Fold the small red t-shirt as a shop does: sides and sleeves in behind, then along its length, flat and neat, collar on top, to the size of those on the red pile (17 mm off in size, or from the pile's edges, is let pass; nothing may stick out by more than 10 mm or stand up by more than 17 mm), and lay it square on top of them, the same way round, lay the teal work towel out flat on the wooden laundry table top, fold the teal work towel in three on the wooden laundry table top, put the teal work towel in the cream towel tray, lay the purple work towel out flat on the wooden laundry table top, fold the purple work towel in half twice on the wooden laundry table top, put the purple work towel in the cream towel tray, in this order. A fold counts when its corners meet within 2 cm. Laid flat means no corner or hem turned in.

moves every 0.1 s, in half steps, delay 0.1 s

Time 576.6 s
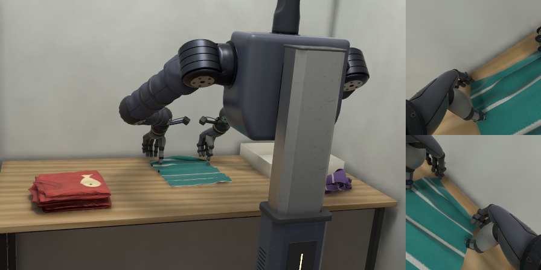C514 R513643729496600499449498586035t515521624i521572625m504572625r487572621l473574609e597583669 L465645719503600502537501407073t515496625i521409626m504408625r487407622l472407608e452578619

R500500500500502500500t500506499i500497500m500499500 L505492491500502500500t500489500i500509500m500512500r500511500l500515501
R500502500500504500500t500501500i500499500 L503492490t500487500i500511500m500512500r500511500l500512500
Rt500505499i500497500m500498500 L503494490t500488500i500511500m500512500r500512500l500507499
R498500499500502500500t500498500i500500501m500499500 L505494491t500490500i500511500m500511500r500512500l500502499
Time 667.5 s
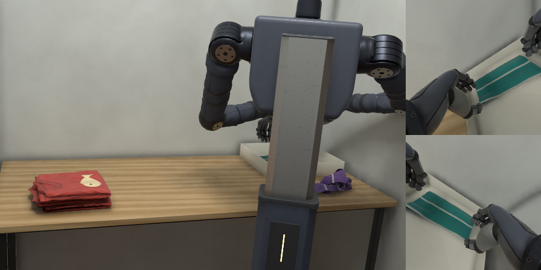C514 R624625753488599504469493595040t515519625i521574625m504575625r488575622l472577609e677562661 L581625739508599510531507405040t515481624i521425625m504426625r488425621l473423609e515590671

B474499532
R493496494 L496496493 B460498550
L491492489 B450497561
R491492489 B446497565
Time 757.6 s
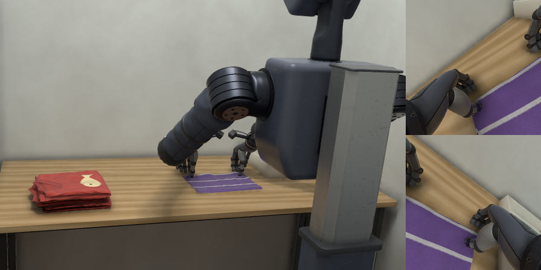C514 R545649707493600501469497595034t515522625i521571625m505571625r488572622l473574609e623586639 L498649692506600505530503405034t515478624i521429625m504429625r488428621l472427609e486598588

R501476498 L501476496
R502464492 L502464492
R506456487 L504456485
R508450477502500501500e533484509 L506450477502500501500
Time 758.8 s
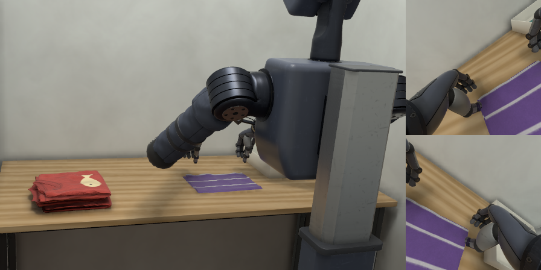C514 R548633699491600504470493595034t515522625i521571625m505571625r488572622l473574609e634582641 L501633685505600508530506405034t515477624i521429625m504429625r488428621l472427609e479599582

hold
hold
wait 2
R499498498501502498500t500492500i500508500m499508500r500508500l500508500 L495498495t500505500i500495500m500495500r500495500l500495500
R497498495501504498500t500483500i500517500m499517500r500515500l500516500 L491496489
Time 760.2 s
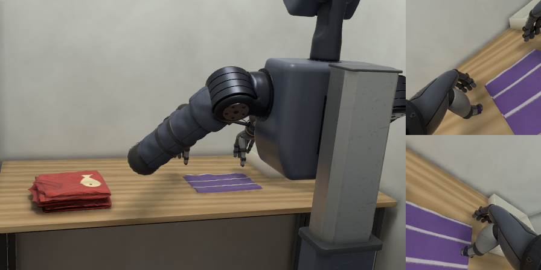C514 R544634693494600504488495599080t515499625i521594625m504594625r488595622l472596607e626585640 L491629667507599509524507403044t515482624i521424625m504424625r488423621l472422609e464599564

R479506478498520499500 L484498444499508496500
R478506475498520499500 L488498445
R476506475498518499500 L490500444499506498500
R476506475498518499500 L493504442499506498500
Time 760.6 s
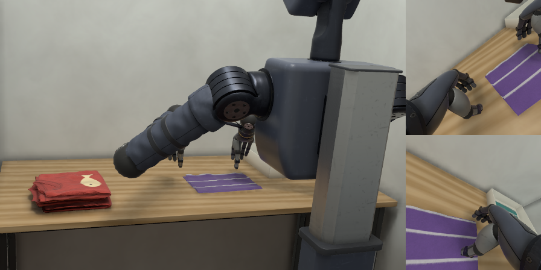C514 R540635689495600504501496600080t515499625i521594625m504594625r488595622l472596607e621587639 L488628657509599509520507402044t515482624i521424625m504424625r488423621l472422609e459598555

R475506477498520499500 L493504442499506498500
R475506477498520499500e456500492 L495506441497506497500
R475506477498520499500 L498508439497506497500
R477508479499518498500 L500508438499506498500
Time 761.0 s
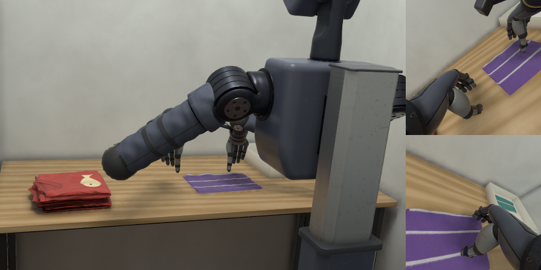C514 R534637683496600503517498599080t515499625i521594625m504594625r488595622l472596607e610588637 L487629642511599507515505401044t515482624i521424625m504424625r488423621l472422609e453595540

R479510480499518498500 L502512438499506498500
R480510482498520499500 L504512441498506499500
R483512485498520499500 L506512448498504499500
R487514488500518500500 L507510458499502498500
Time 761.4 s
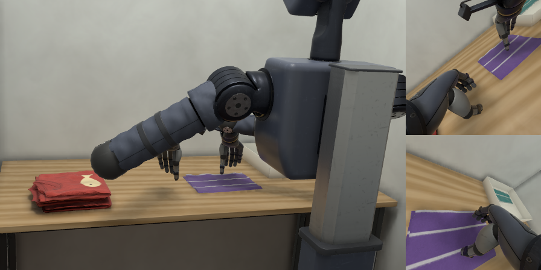C514 R530639679497600502531499595080t515499625i521594625m504594625r488595622l472596607e601589633 L487632629512599506511504401044t515482624i521424625m504424625r488423621l472422609e449590528

R492516492500518500500e473494493 L505508472499502498500
R495518495498518499500e475486500 L505504483498502499500
R499526498498512499500e481486501 L502502492
R498536499e490492499
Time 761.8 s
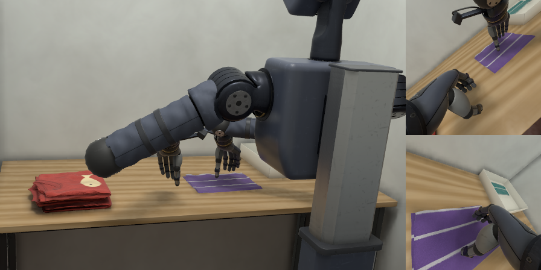C514 R528642678497600502543500590080t515499625i521594625m504594625r488595622l472596607e596587632 L488633624513599505510504401044t515482624i521424625m504424625r488423621l472422609e448588525

R500536500e494496500
R501528498e496498499
R500518500e496496499
R500510500e498496501
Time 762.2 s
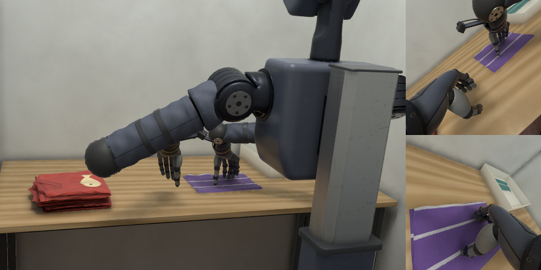C514 R528649677497600501544500590080t515499625i521594625m504594625r488595622l472596607e594586632 L488633624513599505510503401044t515482624i521424625m504424625r488423621l472422609e448588525

R500506500e499498502
hold
hold
hold
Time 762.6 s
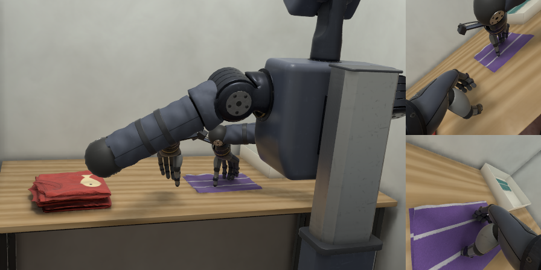C514 R528650678498600502544499590080t515499625i521594625m503594625r488595622l472596607e594586632 L488633624514599505510503401044t515482624i521424625m504424625r488423621l472422609e448588525

R502506499500498500500
R503506497500494500500m501501501
R504504493498488501500t500501500
R507506489498484501500
R508506488498480499500m501501500
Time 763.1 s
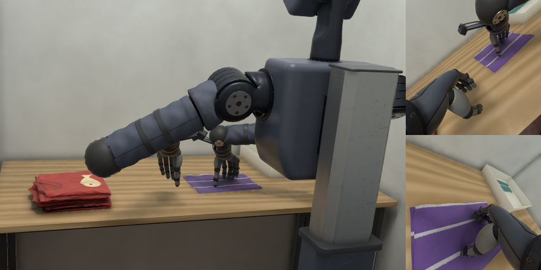C514 R528650677497600502539499592080t515499625i521594625m504595625r488595622l472596607e598586634 L488633624514599505510503401044t515482624i521424625m504424625r488423621l472422609e448588525

R508506486498476499500
R508506486498476501500m500499500
R508506486498476501500m500498500
R508506486498476501500t499499499m500497500
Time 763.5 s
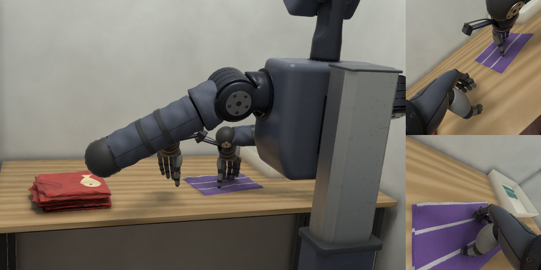C514 R529650674497600502525499597080t516500625i521594625m505597625r488595622l472596607e603587635 L488633624514599505510503401044t515482624i521424625m504424625r488423621l472422609e448588525

R508504486498476499500m500496500
R508504486498478499500m500496501e530494510
R506504485498478499500t499499500
R506504485498476501500m500496501
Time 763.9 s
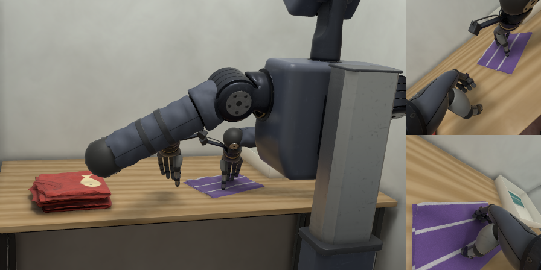C514 R531650672497600501509499600080t515500624i521594625m504596625r488595622l472596607e609586637 L488633624514599505510503401044t515482624i521424625m504424625r488423621l472422609e448588525

R509504484498476501500
R508506486498478499500t500500501
R506506487498480499500
R505504489498486499500
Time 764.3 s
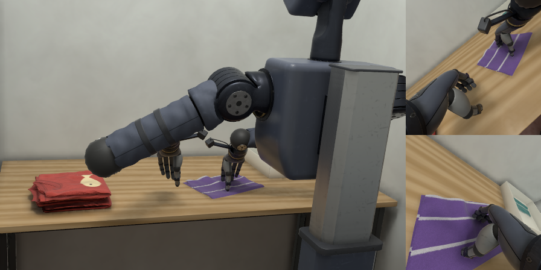C514 R532650669497600501491499600081t515499624i521594625m504595625r488595622l472596607e616586639 L488633624513599505510503401044t515482624i521424625m504424625r488423621l472422609e448588525

R504506493498492501500m500496501
Ri500499500m500498500r500498500l500498501
R501506496498498499500t500505500i500496500r500494500l500495502
Rt500510501i500493501m500497500
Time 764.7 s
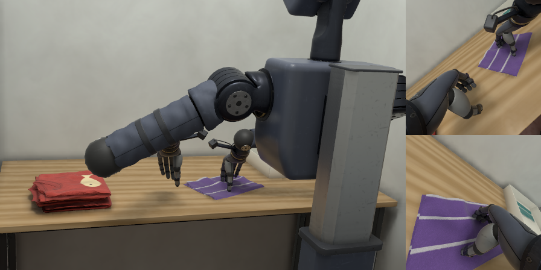C514 R533650668496600500485499599079t515499625i521593625m504594625r488594622l472595607e618586639 L488633624513599505510503401044t515482624i521424625m504424625r488423621l472422609e448588525

Rt500512501i500493501m500496500r500496500l500496501
Rt500508500i500496500r500497500l500497501
R502506501t500503500i499500500
Rt500500499m500498500r500497500l500498500
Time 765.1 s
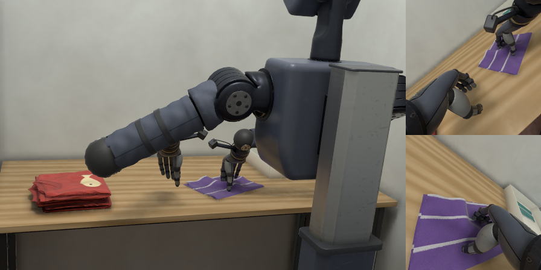C514 R533650667497600500485500599067t515507625i521586626m504592625r488588622l472589609e618585639 L488633624514599505510503401044t515482624i521424625m504424625r488423621l472422609e448588525

Ri500500499m500497500r500497500l500497500
Rt500499499
Ri500499500r500497500l500498500
Rt500501500i500499500m500496500r500497500l500497500
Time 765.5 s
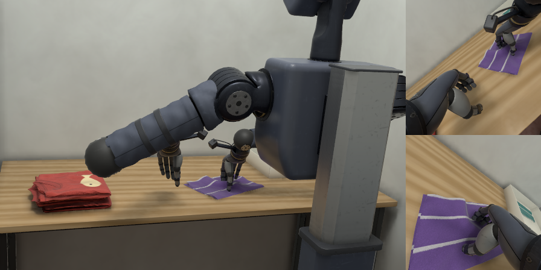C514 R533650668497600500485499599068t515505624i521586625m504590625r488584622l472585609e618585639 L488633624514599505510503401044t515482624i521424625m504424625r488423621l472422609e448588525

Rr500497500
hold
Ri500499500l500499500
Rr500499500
R502506499
R502508499
R502508499500500500500m500498501
hold
R502508499500498500500
R503510497500494500500
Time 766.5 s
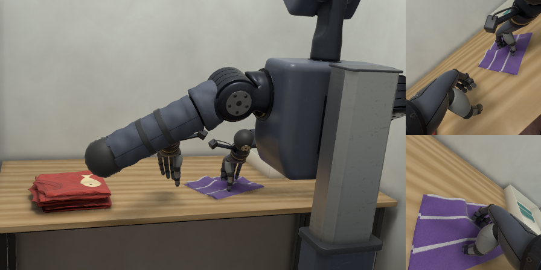C514 R533650668496600501485499599066t515505624i521585625m504588625r488581622l472583609e618586639 L488633624513599505510503401044t515482624i521424625m504424625r488423621l472422609e448588525

R506510493498488499500
R508510492498484499500m500498500r500499500
R509510490500478500500t499501500l500499500e523492506
R510510486498476499500m500497500
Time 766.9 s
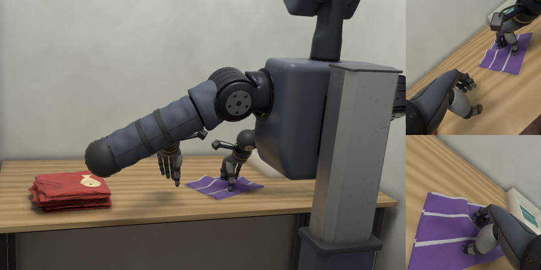C514 R533650667496600500476499597065t516507624i521585625m504588625r488580622l472583609e620585640 L488633624514599505510503401044t515482624i521424625m504424625r488423621l472422609e448588525

R512510487498476499500i500499500r500499500
R512510487500474500500t499500500m500497500l500499500
R512510487501474498500
R511510489501476498500t499500500i500499500r500499500l500499500
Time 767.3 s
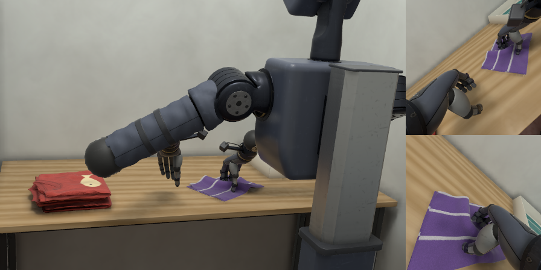C514 R535650664496600499456499590061t517509624i521584625m504586625r488579622l472581609e627583641 L488633624514599505510503401044t515482624i521424625m504424625r488423621l472422609e448588525

R511510489500476500500t498500500i500498500m500498500r500498500l500499500
R511508489498474499500
R511508489500474500500t498500500i500498500m500498500r500498500l500498500
R511508489500474500500
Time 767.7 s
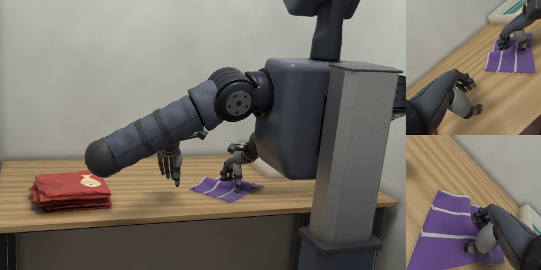C514 R536650662497600499441499581058t517510624i521582625m504584625r488578622l472580609e631581642 L488633624514599505510503401044t515482624i521424625m504424625r488423621l472422609e448588525

R511508489500476500500m500498500
R509508488500480500500t498499500i500499500r500499500l500499500e515488504
R509508490500484500500m500498500
R508508494500488500500t499499500i500498500r500498500l500498500
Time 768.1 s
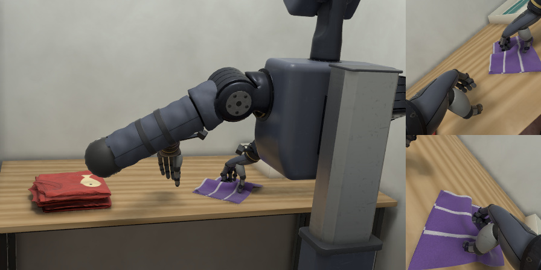C514 R538650660497600498431499572055t516512624i521581625m504583625r488577622l472579609e634579643 L488633624514599505510503401044t515482624i521424625m504424625r488423621l472422609e448588525

Rt499499500m500498500
Rt499499500
Rt499500500i500498500m500498500r500499500
Rl500499500
Rm500498501
Rr500499500
R502504499
